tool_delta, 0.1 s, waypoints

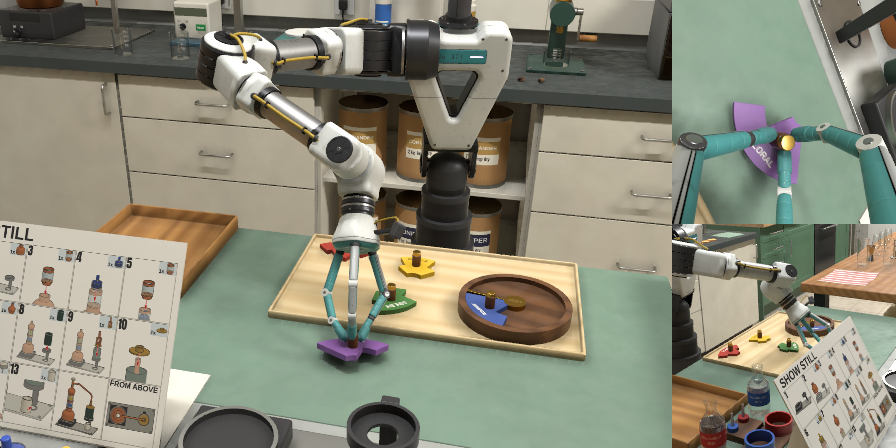R 31 708 1050, -5 75 -66, -89 -33 -31, 16, tips 0 -15 199, 13 7 199, -11 7 200. Camera 1516, 0 43 90, 100 -1 0

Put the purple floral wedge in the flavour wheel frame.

R526515466499500499486t500504499i498499500m504495498
